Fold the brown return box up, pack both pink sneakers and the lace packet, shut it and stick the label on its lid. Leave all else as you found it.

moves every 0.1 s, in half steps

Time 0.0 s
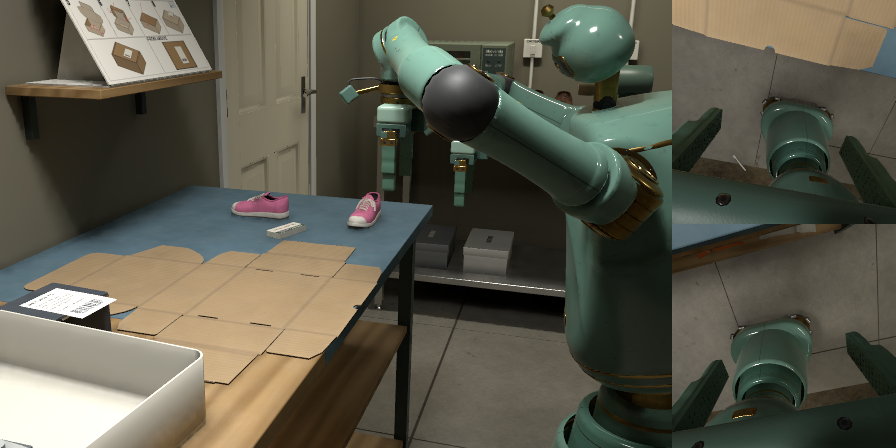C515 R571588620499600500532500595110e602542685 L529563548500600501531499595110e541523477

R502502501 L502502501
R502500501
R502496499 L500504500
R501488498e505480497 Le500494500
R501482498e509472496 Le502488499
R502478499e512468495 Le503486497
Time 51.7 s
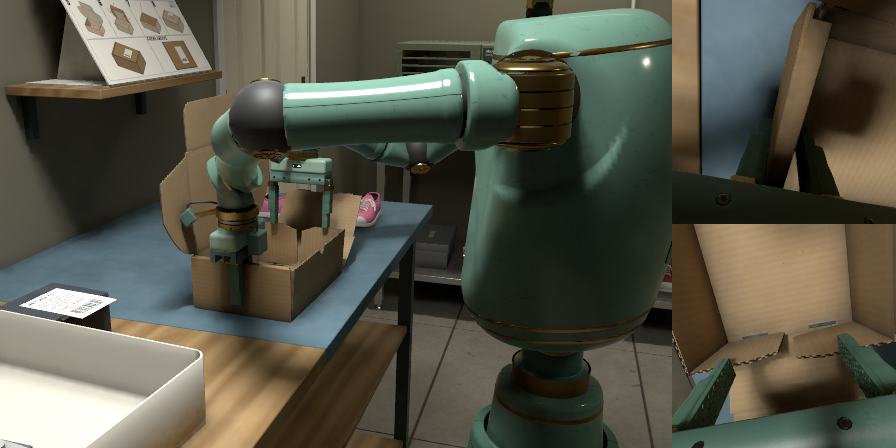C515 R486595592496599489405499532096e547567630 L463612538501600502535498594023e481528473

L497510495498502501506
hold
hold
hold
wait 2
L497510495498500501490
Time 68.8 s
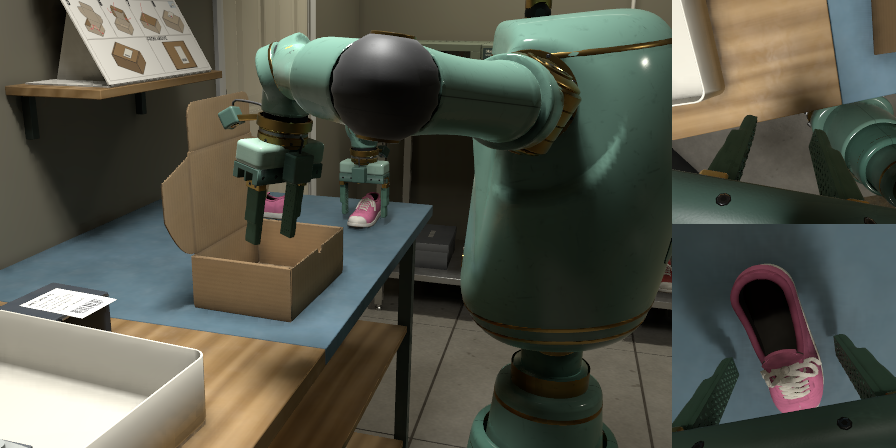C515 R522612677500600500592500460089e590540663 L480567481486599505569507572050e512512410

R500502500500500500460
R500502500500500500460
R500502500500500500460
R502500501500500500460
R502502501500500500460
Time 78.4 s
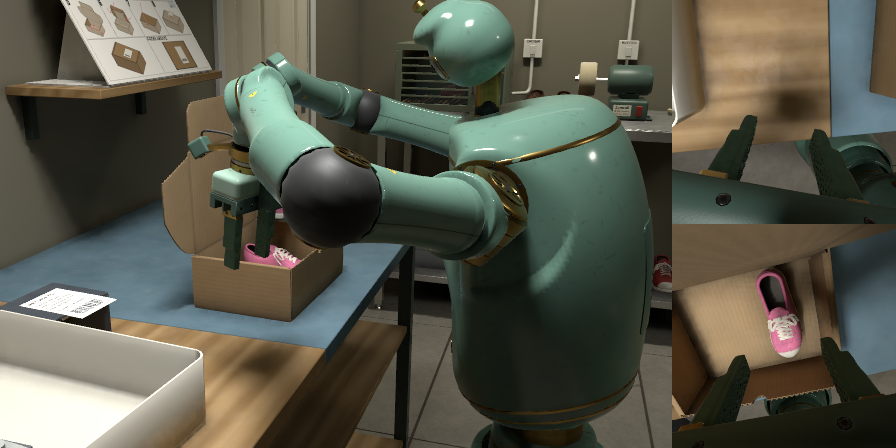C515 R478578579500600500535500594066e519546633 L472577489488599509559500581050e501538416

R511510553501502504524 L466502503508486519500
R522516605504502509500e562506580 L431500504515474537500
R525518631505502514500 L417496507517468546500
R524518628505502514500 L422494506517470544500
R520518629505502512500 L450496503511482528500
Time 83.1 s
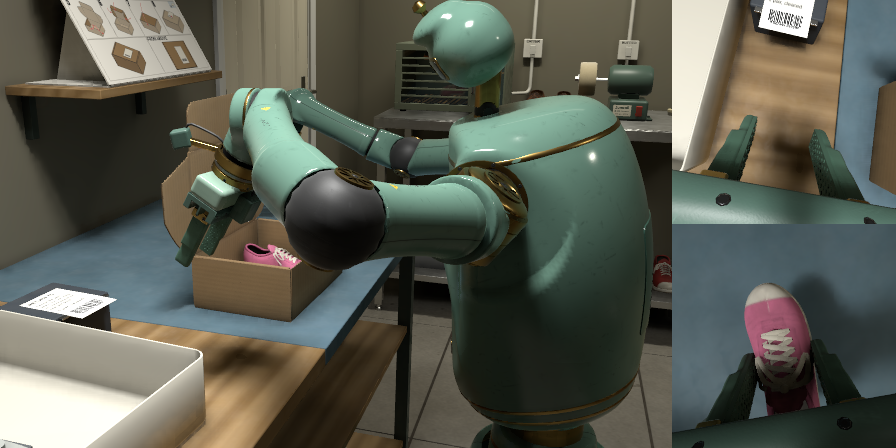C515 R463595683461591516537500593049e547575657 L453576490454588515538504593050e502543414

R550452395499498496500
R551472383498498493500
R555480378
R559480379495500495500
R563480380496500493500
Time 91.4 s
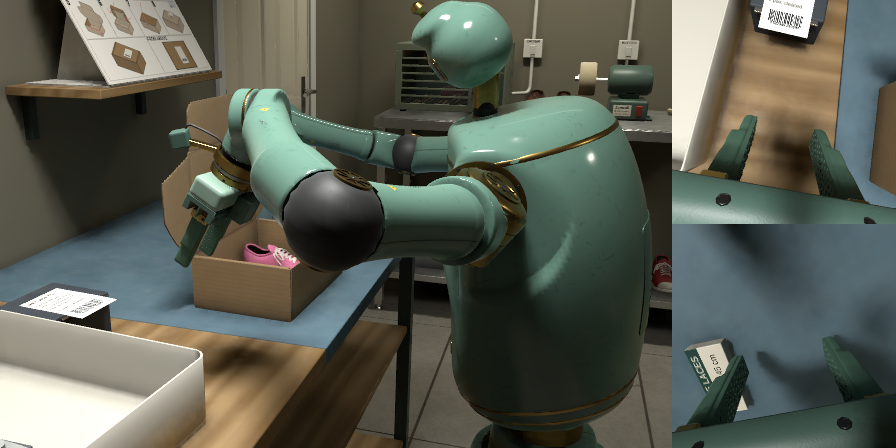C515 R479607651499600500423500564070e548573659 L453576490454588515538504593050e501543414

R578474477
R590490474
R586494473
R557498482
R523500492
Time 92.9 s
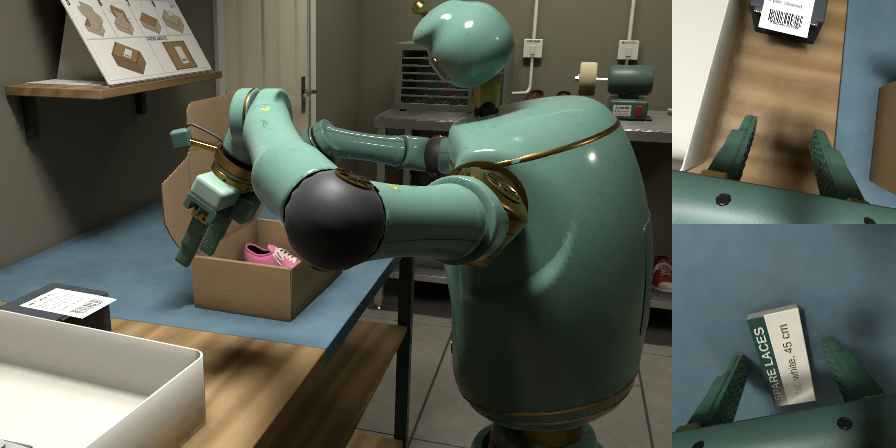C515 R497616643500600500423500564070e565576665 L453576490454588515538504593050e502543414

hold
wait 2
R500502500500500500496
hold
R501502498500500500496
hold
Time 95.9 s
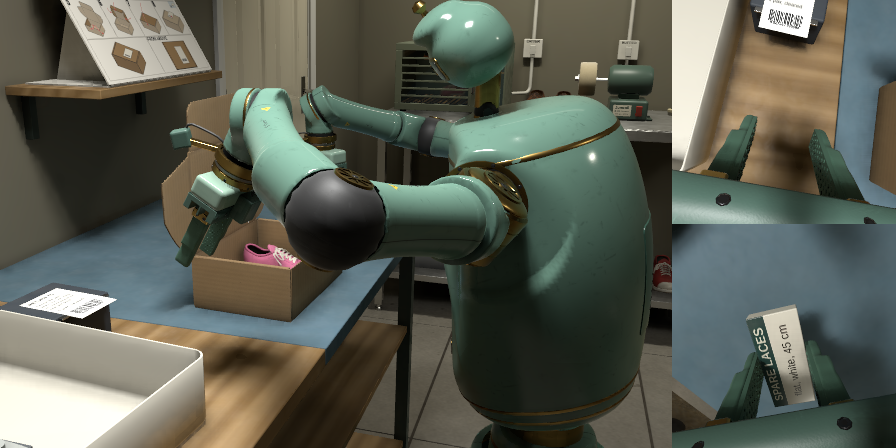C515 R496596637500600501431499572039e559563665 L453576490454588515538504593050e501543414

R488444396500548500500
R491456386500550500500
R489460383500548500500e434444462
R482470381500548500500e426450452
R470478380499550502500
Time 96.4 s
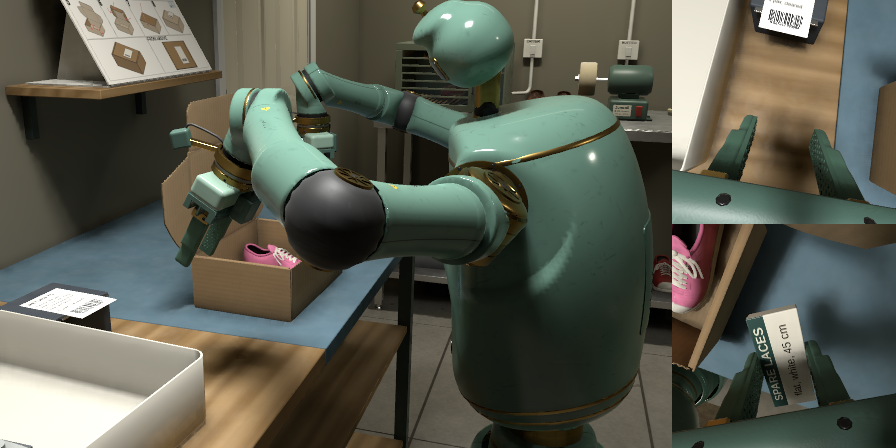C515 R492584608500600501468499595039e542548656 L453576490454588515538504593050e501543414

R458488384499550502500
R450496385499550502500
R443504388499550502500e426470412
R438508391499550504500e431480407
R433512393499550504500e437486401
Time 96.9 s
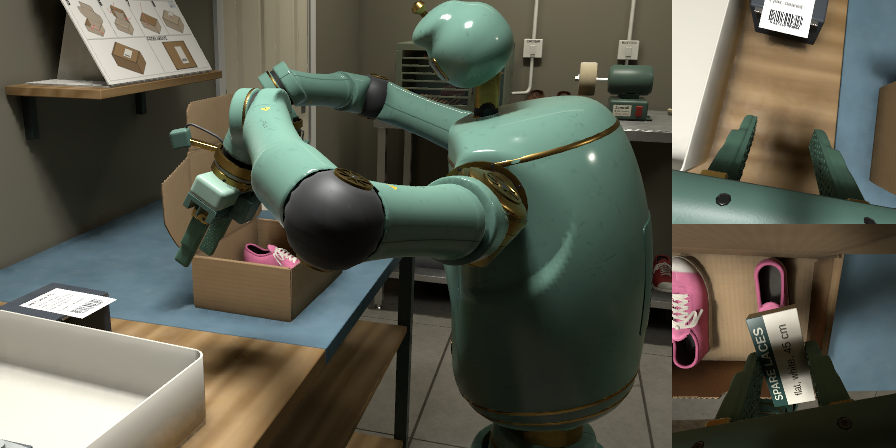C515 R479582578501600501514499599039e522538634 L453576490454588515538504593050e501543414

R435512402499546504500e447488401
R459508437499530504500
R486506476
hold
hold
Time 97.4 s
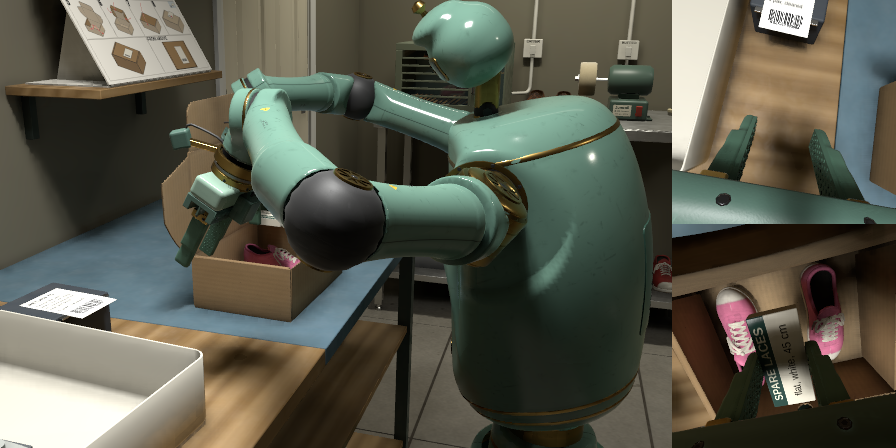C515 R470584565500600501536499593039e515537620 L453576490454588515538504592050e501543414

R496546499
R492592498
R494616498
R498610499
R502596499e496566507
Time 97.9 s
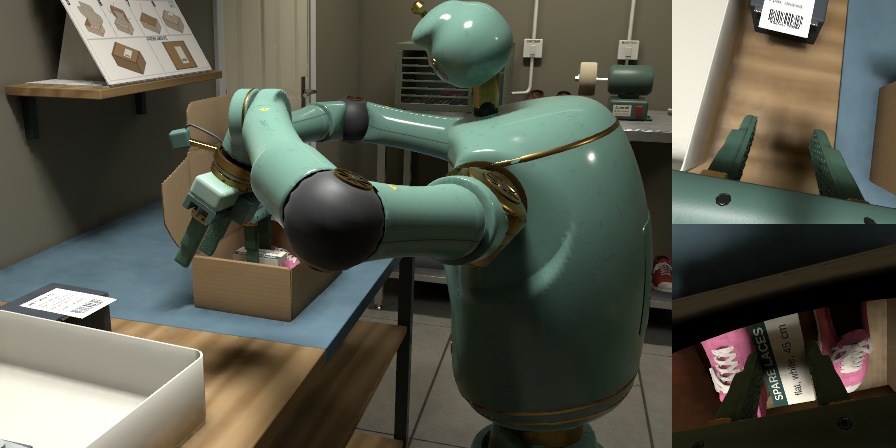C515 R468605564500600501536499593039e512550621 L453576490454588515538504593050e502543414

R504576501
R502544501
hold
hold
hold
hold
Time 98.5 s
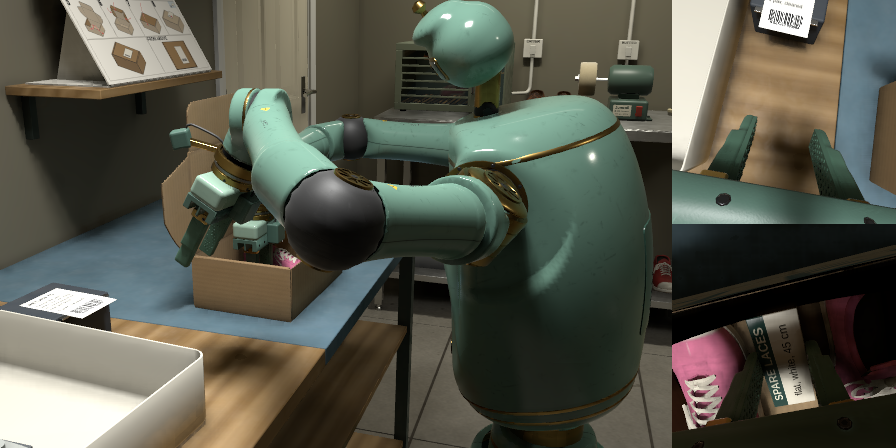C515 R469615564500600501536500593039e512558621 L453576490454588515538504593050e502543414

R502502501500500500510
hold
hold
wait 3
R500494500
R500458500
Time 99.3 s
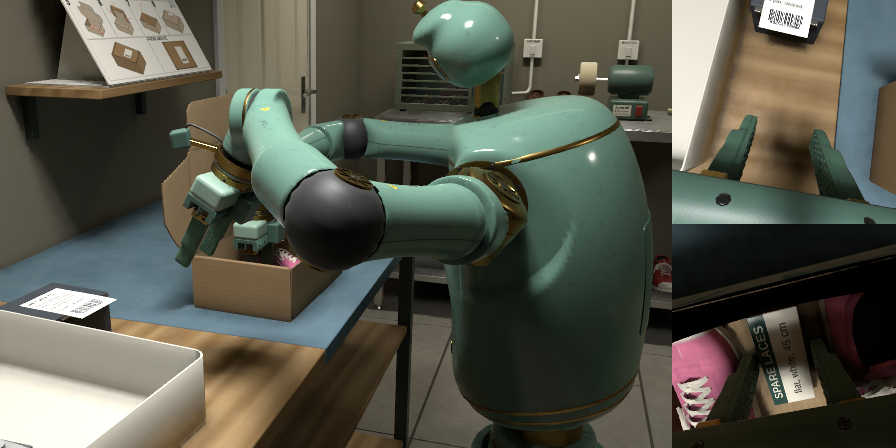C515 R469614565500600501536500593049e512558622 L453576490454588515538504593050e502543414

R500418500
R500396500
R501394498
R500396500
R500404500
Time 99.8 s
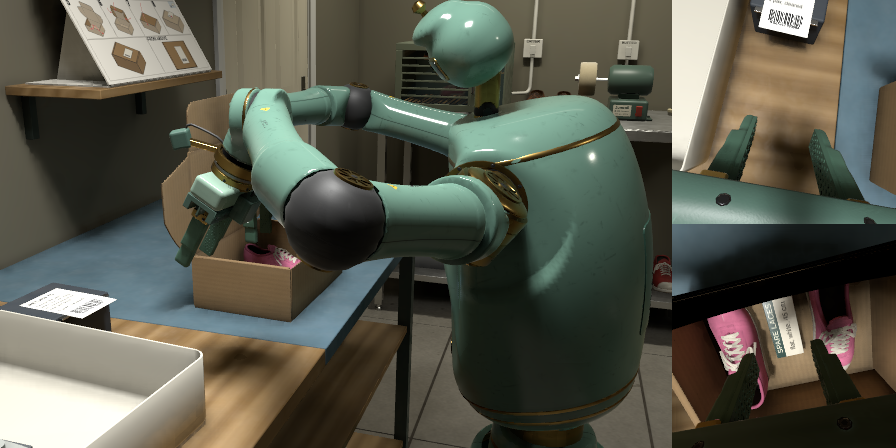C515 R469589564500600500535500594049e514540620 L453576490454588515538504593050e502543414

R502440501
hold
R500502500
hold
hold
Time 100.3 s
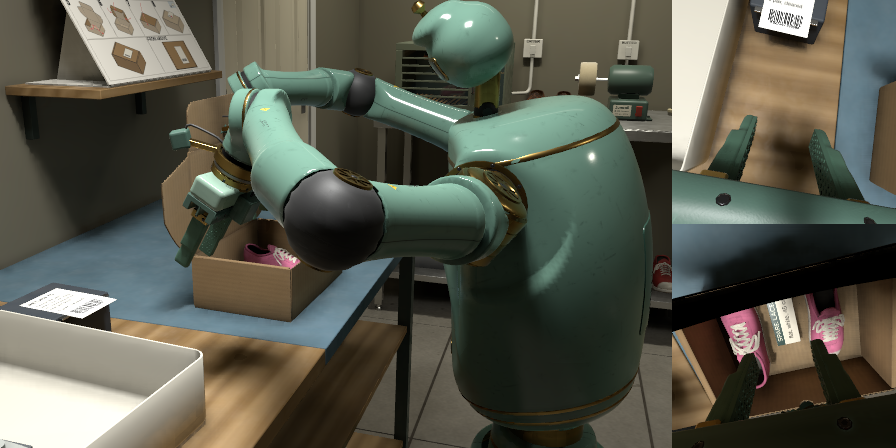C515 R469581564500600500535500594049e515535619 L453576490454588515538504593050e502543414

R502502501
hold
Re500502500 L500504500e502492501
R502504501e502500501 Le502488499
Re502498499 L502502501
Re505492497 Le504482499
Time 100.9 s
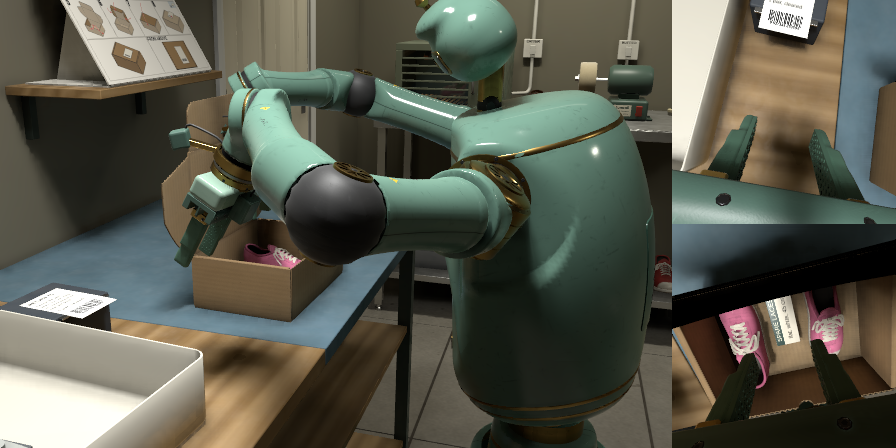C515 R469581565500600500535500594049e515535619 L453576490454588515538504593050e502541414

hold
Re505486497 Le505476497
Re507486496 Le506474500
Re508484494 Le506470500
R502504499e507486496 L504504499e506472500
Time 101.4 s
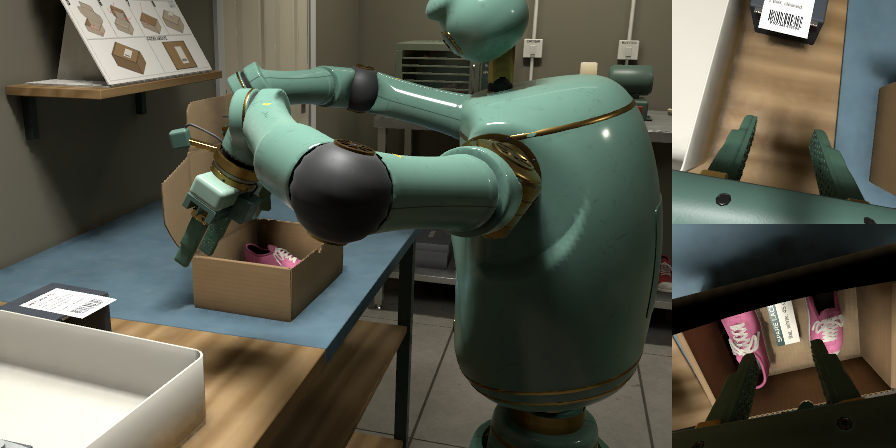C515 R469581565500600500535500594049e517533618 L453576490454588515538504593050e503535414

Re507486496 Le506474500
Re507486496 Le504472499
Re508486494 L502500501e504472501
R504502499e510486494 Le504470501
Re510482492 Le506466502
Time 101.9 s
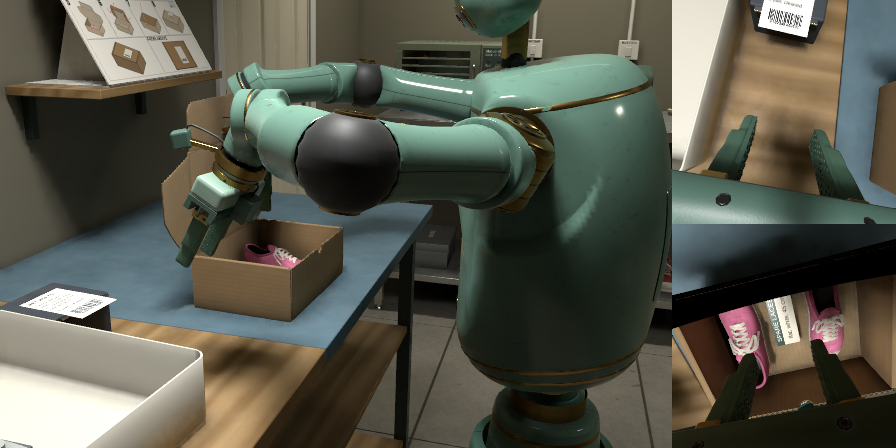C515 R469581564500600501535500594049e518530616 L453576490454588514538504593050e504528414

Re510482492 Le506464502
Re510482492 Le503466503
Re510482492 Le503466503
Re510482492 Le503466503
Re510482492 Le503466503
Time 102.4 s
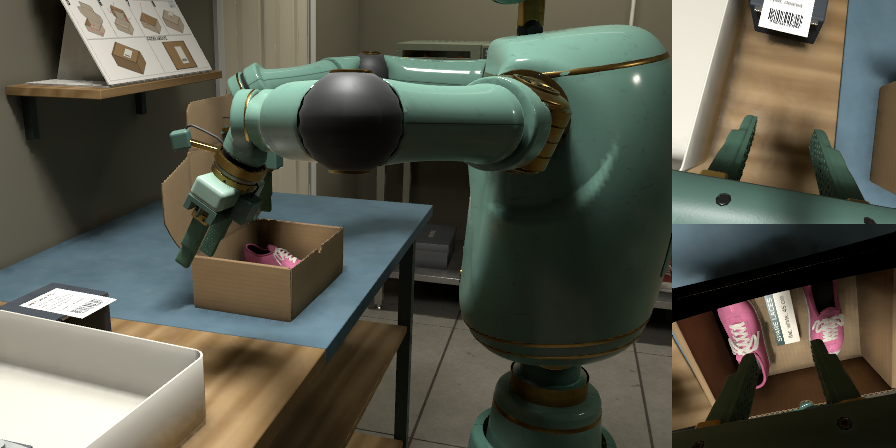C515 R469582564500600500536499593049e521526614 L453577490454588514538505592050e505519415

R502500499e510480492 Le503468503
Re508480492 L502500501e501468504
Re508484492 Le501472504
Re508484492 Le501472504
Re508482492 Le501472504
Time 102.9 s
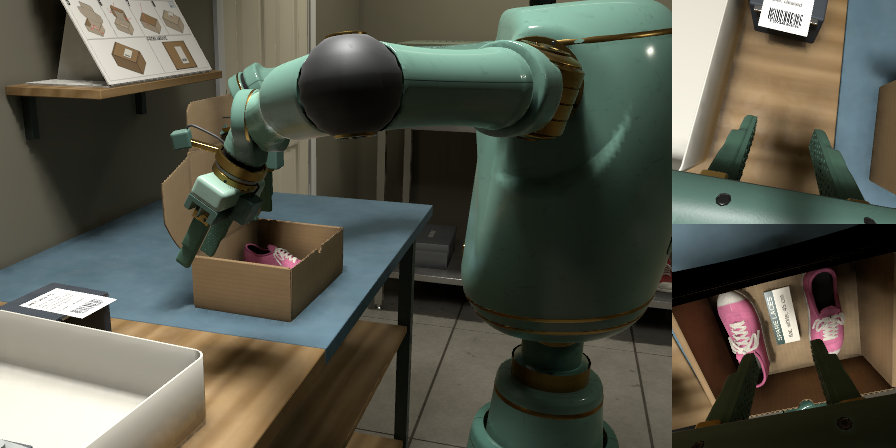C515 R469582564500600500536500593049e523522611 L453577490454588514538505592050e505512416

Re508482492 L502500501e501472504
Re508482492 Le501474504
Re509482490 L502500499e501474504
Re509482490 Le500472506
Re509480490 Le498470506
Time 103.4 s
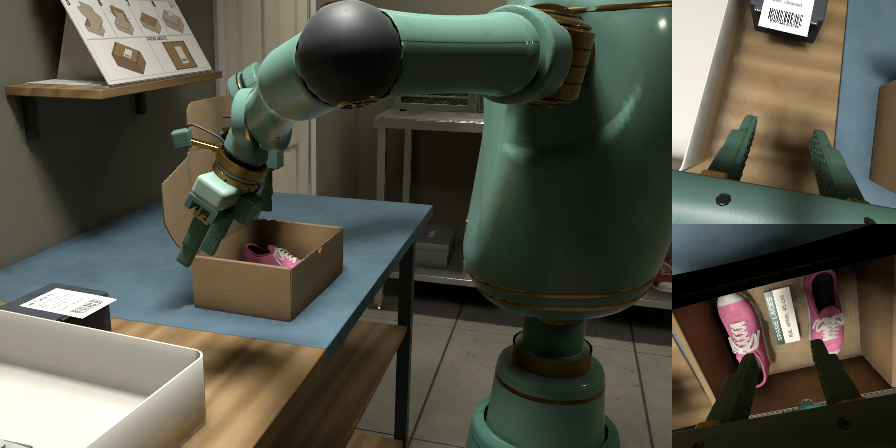C515 R469582564500600501536499593049e525518608 L453576490454588514538505592050e505505418

R502500501e509482490 Le498474506
Re509480490 Le498472506
Re507480489 L500500500e498474508
Re506484491 Le498478506
Re506488493 Le501484502
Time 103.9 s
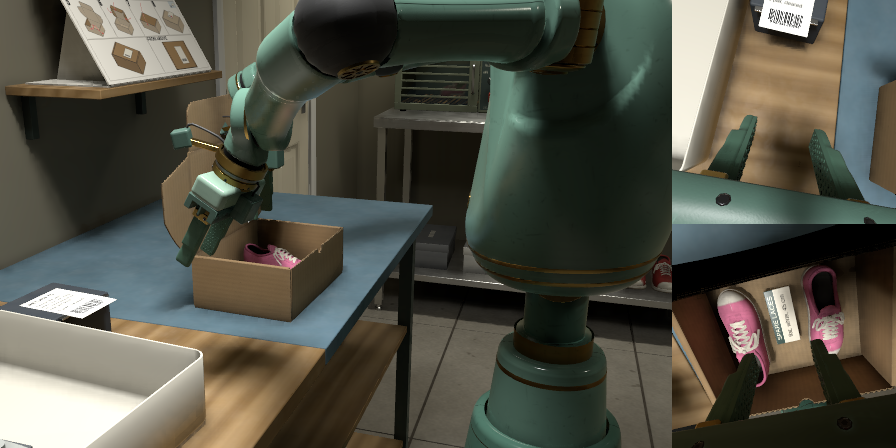C515 R469581564500600501536499593049e527514605 L453576490454588514538505592050e504499420

R500500500e505490497 L502500501e501488502
Re502490499 Le502490501
Re502492499 Le502492501
hold
hold
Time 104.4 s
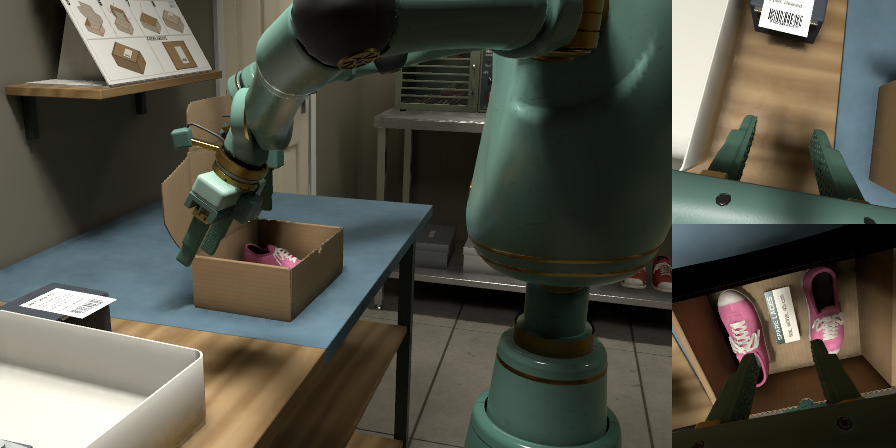C515 R469581564500600501536499593049e527513603 L453576490454588514538505592050e504497421

hold
hold
R518472527498474499496 L491484525493524494495
R533444556498450499500 L485470550486548490500
R539424579498440499500 L479462563482558491500
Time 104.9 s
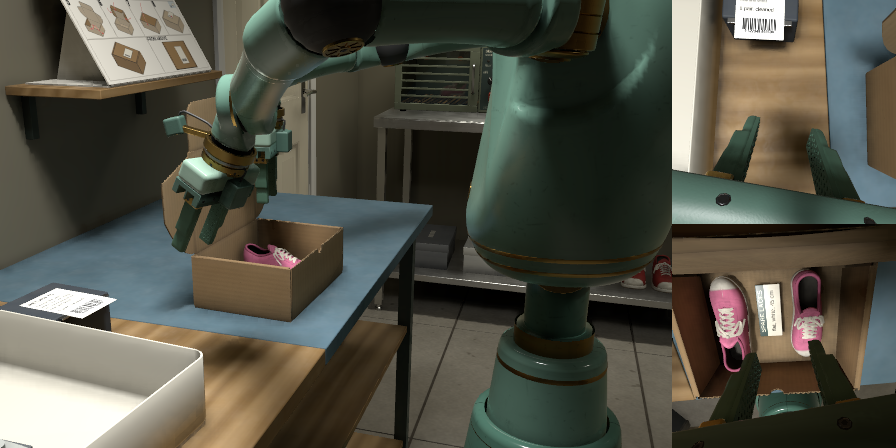C515 R473574572499600500513500599045e530510612 L451572496461591518558508581045e501495425

R538420584499438498500 L480462561482558491500
R534418583499438498500 L481462557482558489500
R526420583501438498500 L481464555482558489500
R512430582501438498500 L479464556482558491500
R500444577499438498500 L479464556482560491500
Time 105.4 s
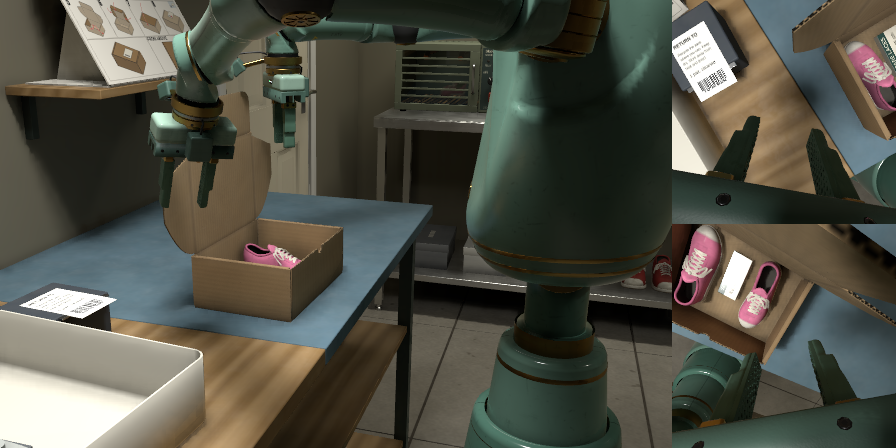C515 R479553593499600500458500591045e539501632 L445562512480596517591512539045e493488440

R490460570499440498500 L479464556482560489500
R480472561501440498500 L479464555482558489500
R474484553501438498500 L480462553482558491500
R469492548500438500500 L478462552482558491500
R464496544500440500500 L477462554482558491500
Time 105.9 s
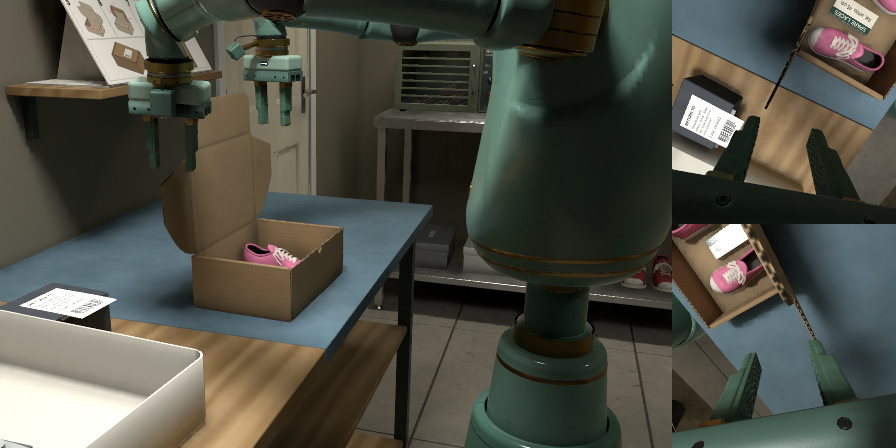C515 R472547609500600499416501554045e540501633 L440551526497600507599504485045e487487463

R465500540500444500500 L478466550482554491500
R477502523502464501500 L487480532489534495500
R492502508501486502500
R501500498
L499500496
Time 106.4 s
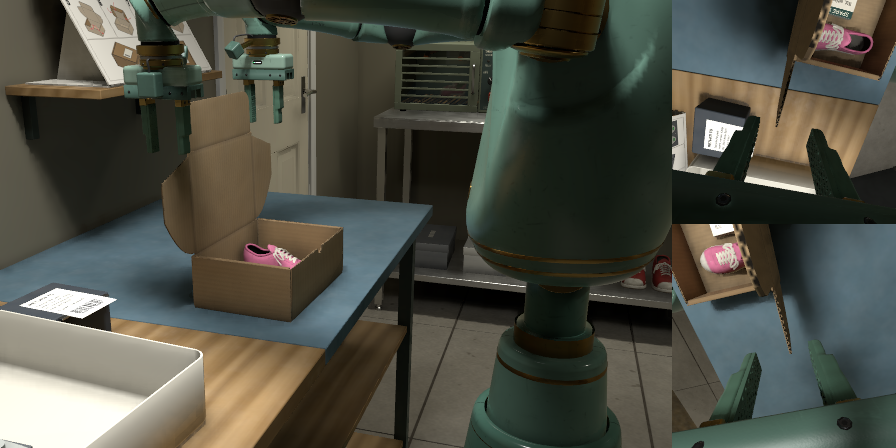C515 R468547613500600499406500535045e538503630 L438547531501600501594500465045e488488479

hold
hold
hold
hold
hold
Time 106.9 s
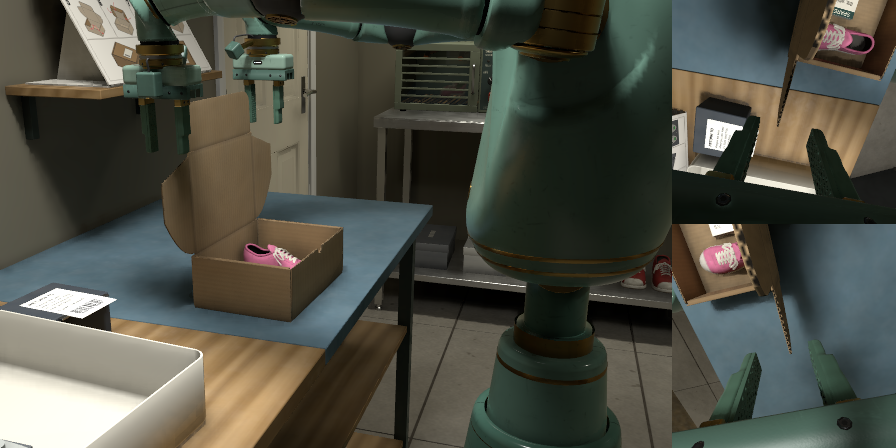C515 R468547613500600499406500535045e538503630 L437547532501600501594500465045e488488479

R501500498
hold
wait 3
Le499516496
Le497532495
L501502498499500502500e497540495
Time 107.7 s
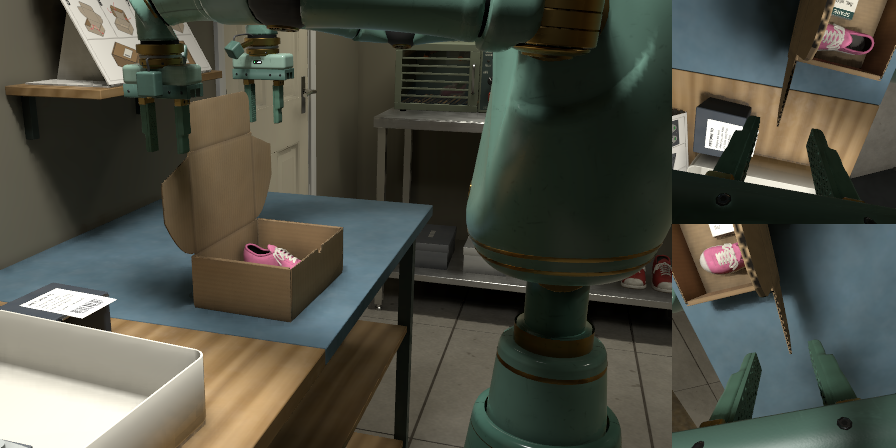C515 R468547613500600499406500535045e538502630 L438547532501600501594500465045e487492478

L500500500e501542498
Le501540504
L500502500e502538509
Le503536513
L500502500e507538514
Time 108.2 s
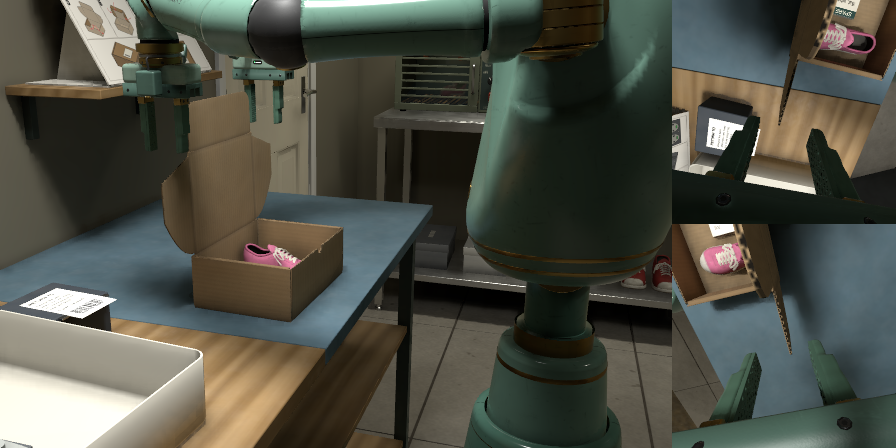C515 R468547613500600499406500535045e538503630 L438547532501600501594500465045e488503479

L500500500e508536517
L500502500499500502500e509536521
L498502499e510534523
Le512530526
L501502498e513528530
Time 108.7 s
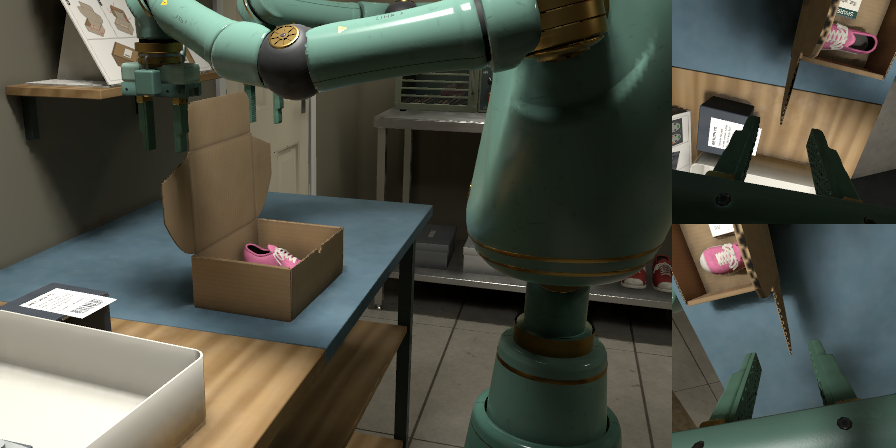C515 R468547613500600499406500535045e538503630 L437547532501600501594500465045e490513485

Le513522530
hold
L500502500
hold
hold
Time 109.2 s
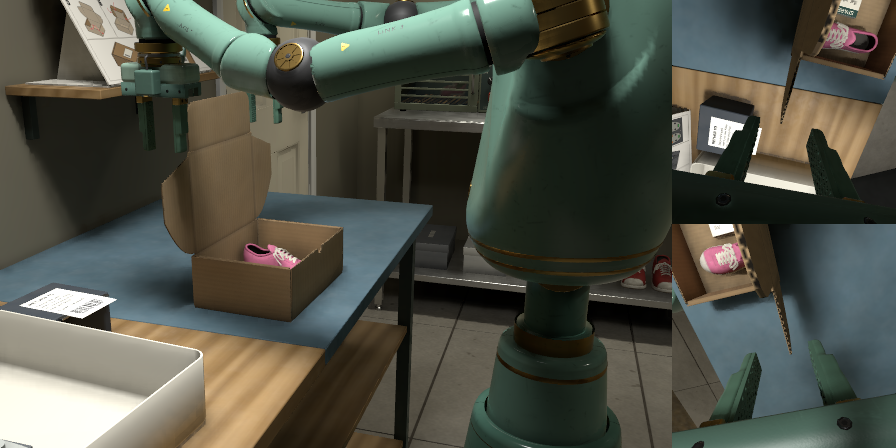C515 R468547613500600499406500535045e538502630 L437547531501600500594500465045e492516488

hold
R503538503501500498485 L498538499500500500485
R504576507499500498500 L496576499499500498500
R503588505499500498500 L496590499
R501576504 L498576501
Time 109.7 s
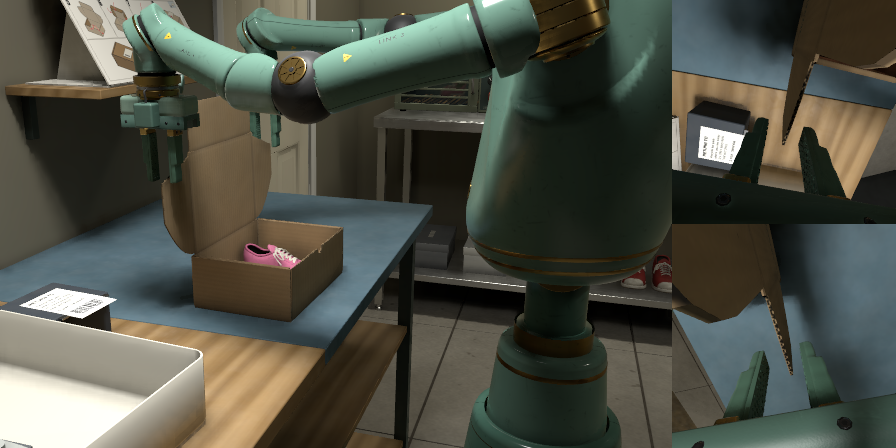C515 R469561614502600499406502535030e538509629 L437562531502600500594498465030e493520489

R502546501 L500546500500500500500
hold
hold
hold
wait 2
R502504499500500500493 L502506501500500500493
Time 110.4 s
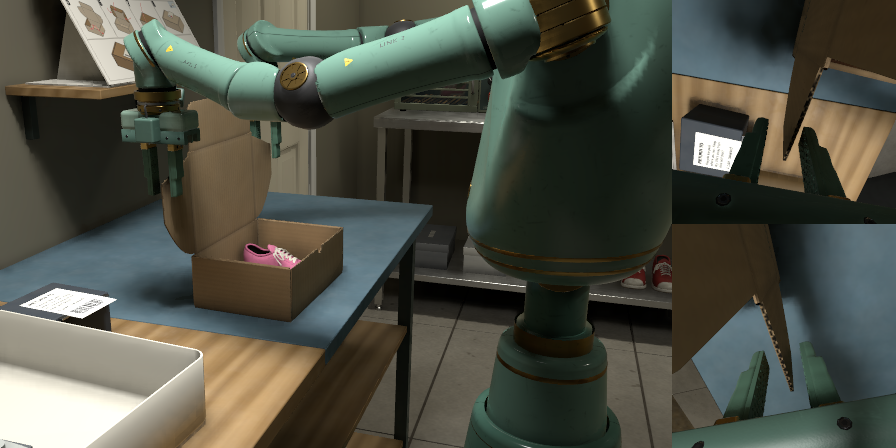C515 R469565614501600499406502535030e539512628 L437565531502600500594498465030e494522489

R502506499 L502508501
R502508501500500500493 L502506501500500500493
L500504500500500500493
R500502500500500500493 L501504498500500500493
L500502500500500500494
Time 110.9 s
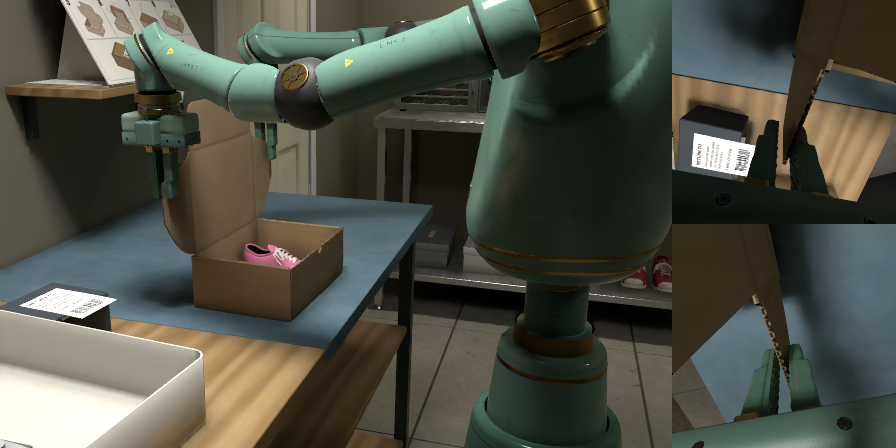C515 R469566614502600499406502535010e539512628 L437566531502600500594498465012e494522489

R502502499500502500497 L502502499500498500496
R505502497500506500500 L504500499500494500497
R510502494500518500497 L509502496500482500497
R517502492500532500500 L518500496499468502500
R524502486502548501500 L528502495501450502500
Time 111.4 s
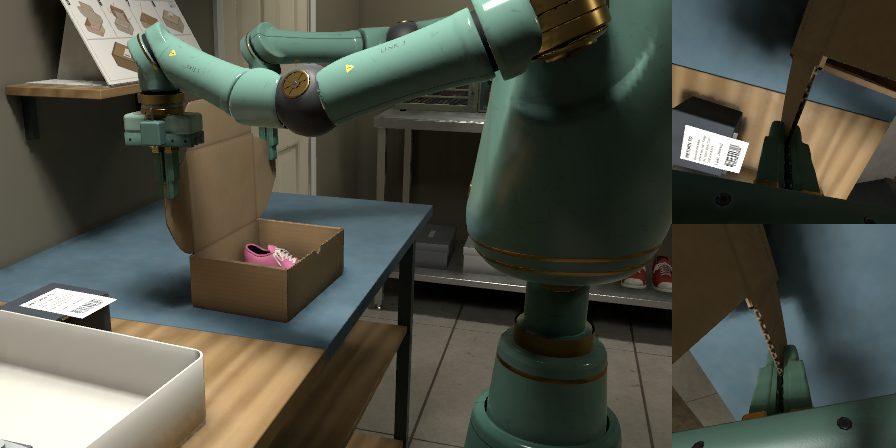C515 R471566613501600499412502547003e540512630 L439566531502600499597498477002e495525488

R530502479501560502500 L536502495501438504500
R532502473501568502500 L539502500501432502500
R529502470500570500504 L540502506500430500504
R521502468501572498500 L538502512501428498500e498502477
R517502465501572498500 L537502516500428500500
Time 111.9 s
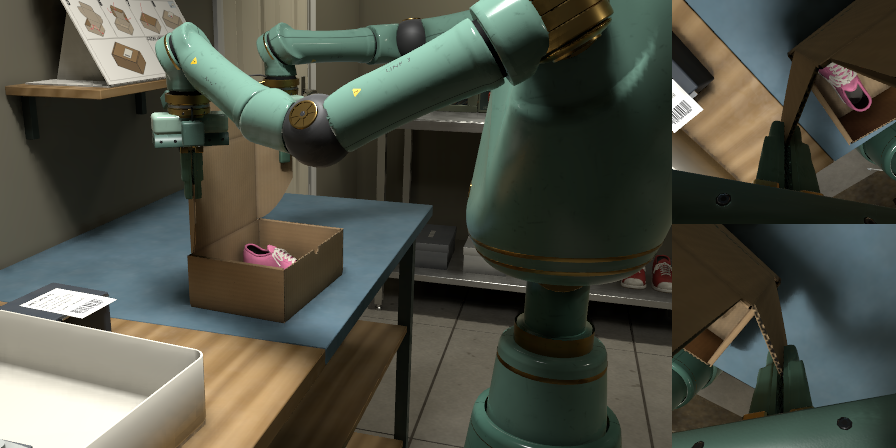C515 R477566606499600500454500589003e544511635 L448566532500600501593500537002e497533481

R512502462501570498500 L534502519500428500500
R510502463500570500500 L531502523501430498500
R505502464501566502500 L527502524502434501500
R504504468501558504500 L525504523503440503500
R504506470502550509500 L524506519504448507500
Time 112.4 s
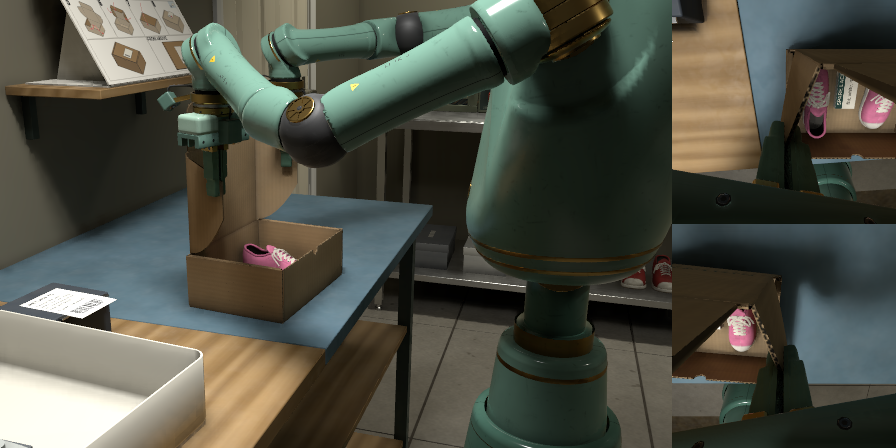C515 R480566597498600500513500599003e542507634 L456566537499600501555500583002e497532479

R507510473503546513500 L525508517507454512500e509518490
R517516475507536522500 L528516510511464520500e519538476
R526526478510526532500 L533524500515472529500
R534538480514518543500 L539536492518482540500
R538546481516510550500 L540544488520490549500e566578437
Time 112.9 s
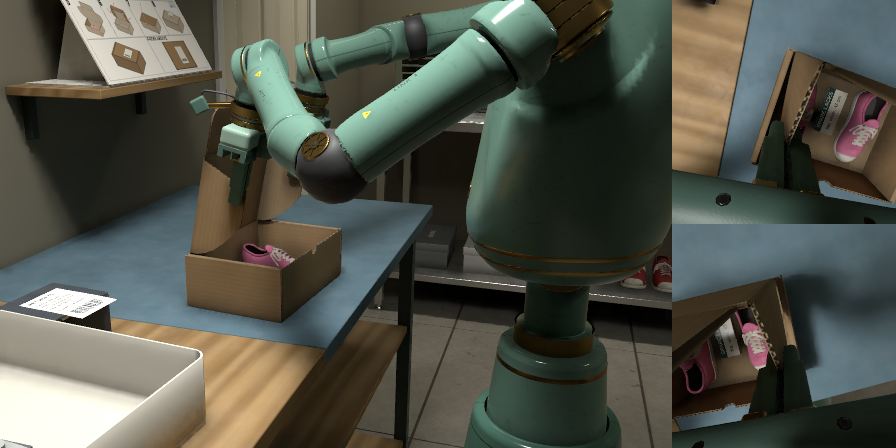C515 R484571590474596510541501591003e546509638 L464571539475596510529497596003e504544470

R539556485517504554500 L539554485521496553500e577576429
R536562489518502557500 L535558486521498555500e570556423
R530568489518500557500 L528564489520498557500e562536423
R523564490517500552500 L521562491519498553500
R517542492510500534500 L512540495512500532500
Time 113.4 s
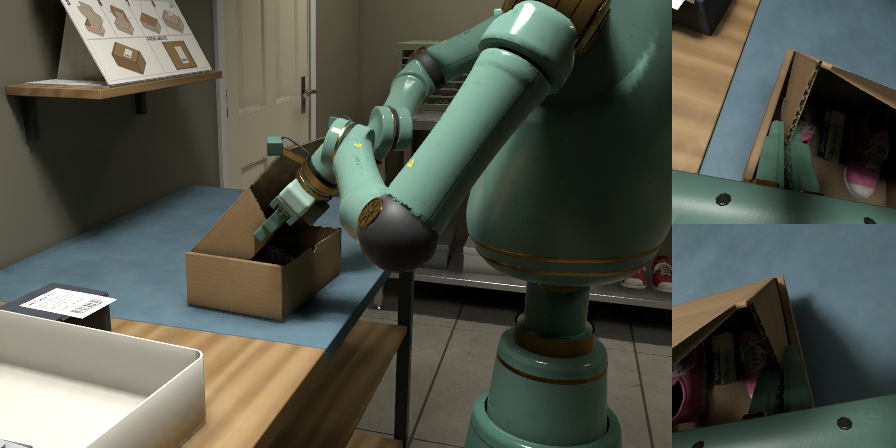C515 R492585587432569526541506591003e553527637 L472586536432568526529493595003e521558450

L505518497
L498506499499498502500
hold
hold
R500504500498498501540
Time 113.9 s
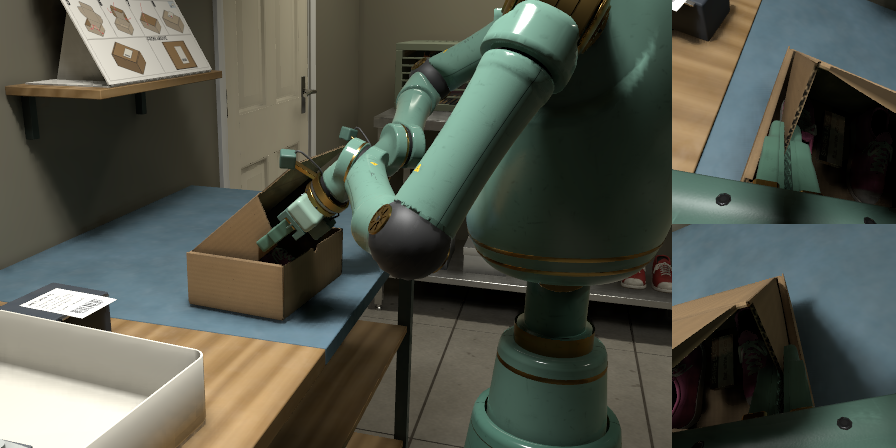C515 R493587587429564528541506591003e554530636 L473588536429564528530492595002e523558449

R500504500498498501540
R500502500498500499532
hold
R500502500500500500500
hold
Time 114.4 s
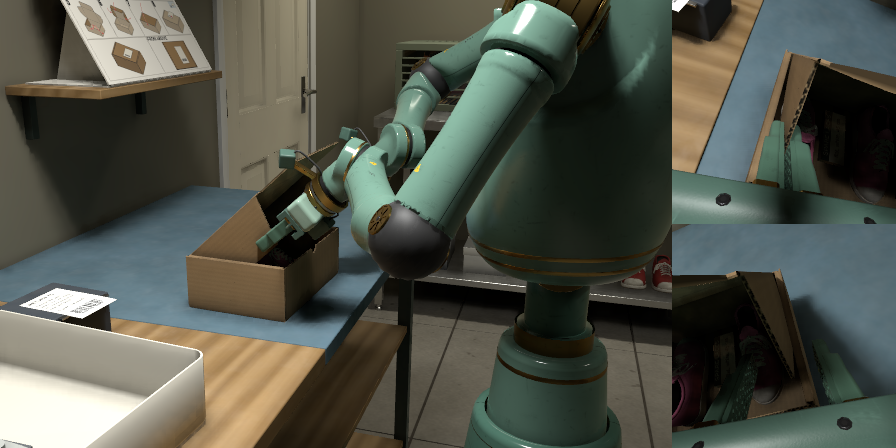C515 R493588587428564527540507591052e554530637 L472588536429564527530493595002e523558449

R504498499
R525480492
R545460485
R551456487e514502510
R543466495496500499500e514494516
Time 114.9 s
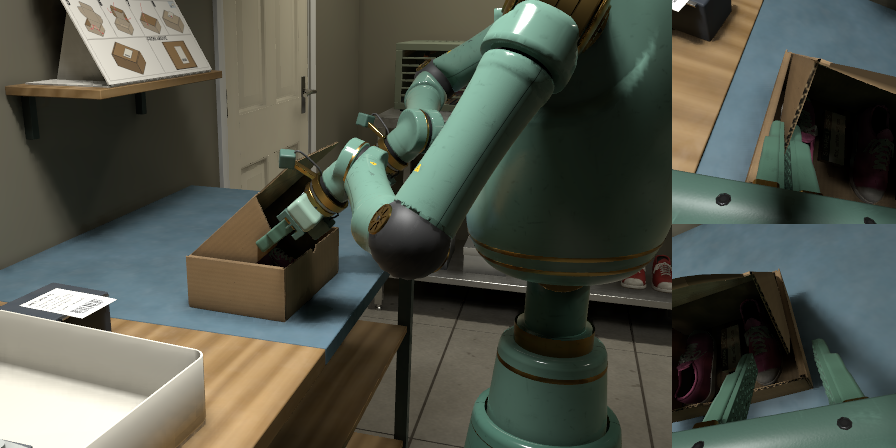C515 R502580584428565526540507591052e557531638 L473588536428564527530493595002e523558449

R527484513477498494500e532468544
R517498529457498491500e556442571
R511502536445496488500
R510500534441496487500
R508498533441496487500
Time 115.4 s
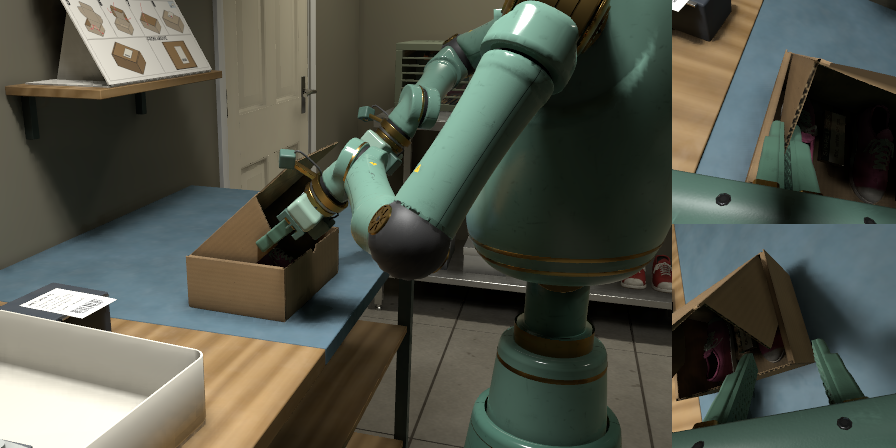C515 R506578592435576495540540582052e572519654 L472588536428564527530493595002e523559449

R510496534441494487500
R511494530441494487500
R508490525443496487500
R504488516453496490500
R500488506465498493500e511464507
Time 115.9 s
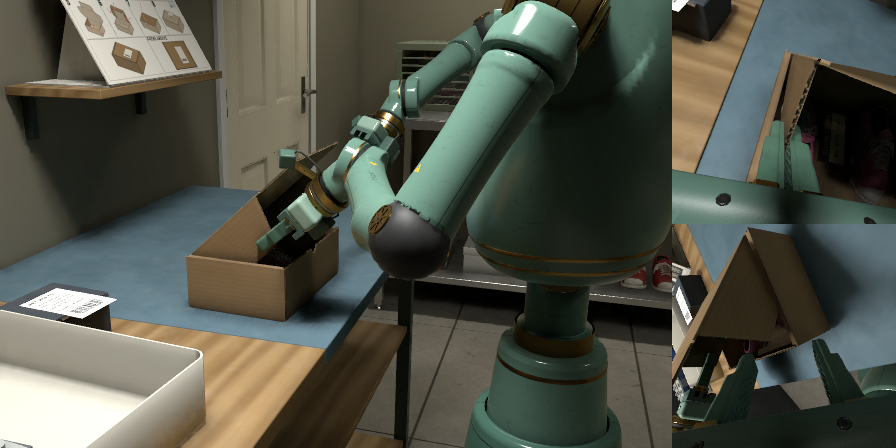C515 R508576598444571457543569559052e589508661 L473588536428564527530493595002e523559449

R500490500470498494500e497460505
R502490501472498495500e493466502
R500490500474498495500e505486503
R500486494473498493500e515518500
R501484488471498492500e523538498
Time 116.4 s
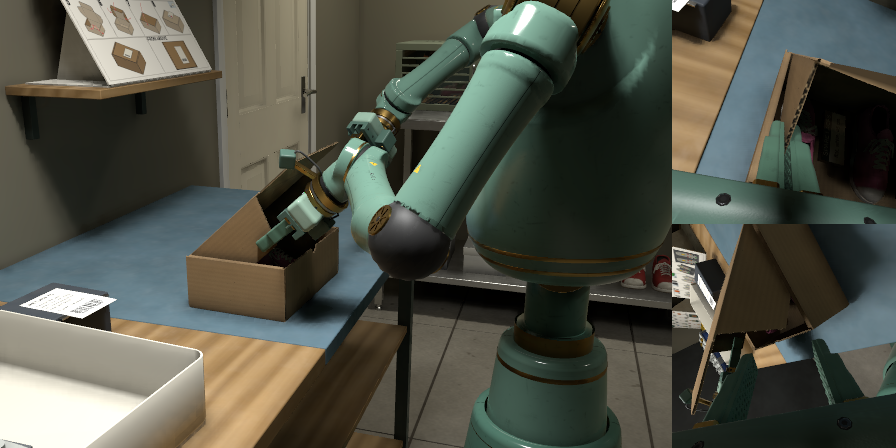C515 R508572597449561440546579541052e590504662 L473588536428564527530493595002e523559449

R501482488469498494500
R502478486461496492500
R500470484451496491500e519546492
R500466484447496490500e515552490
R500468485449496491500e514560485
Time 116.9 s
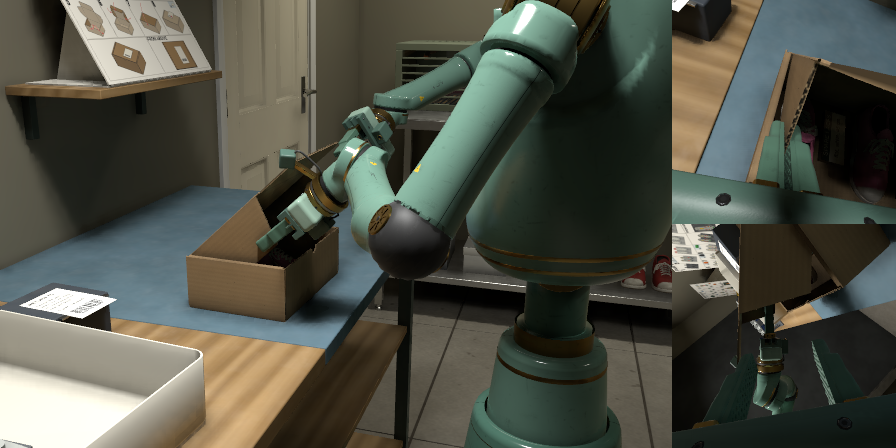C515 R508565594455537419552585510052e595516660 L473588536428564527530493595002e523558449

R498468483449496491500e519580474
R497468481447496488500e521602458
R495470474450496487500e517612444
R481480445463498490500e495604439
R470490426477498494500e478582441
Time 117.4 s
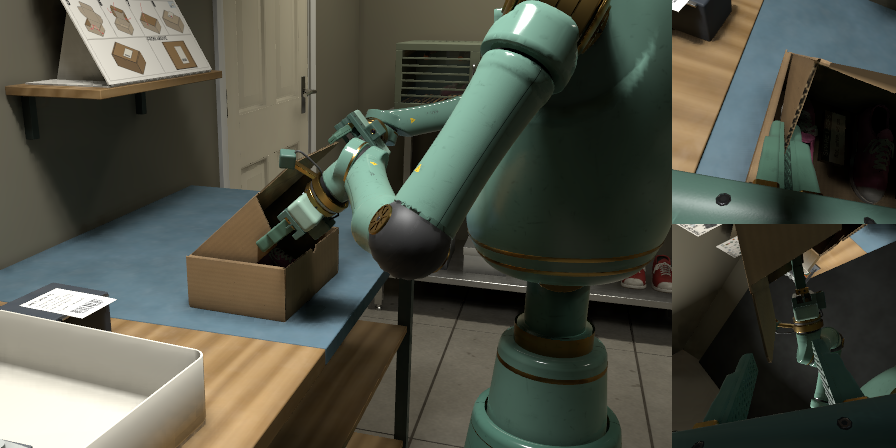C515 R505557585460507409560578480052e598540649 L473588536428564527530493595002e523559449

R477496444e481546462
R493500480496500499500e495514488
hold
hold
hold
R500504500
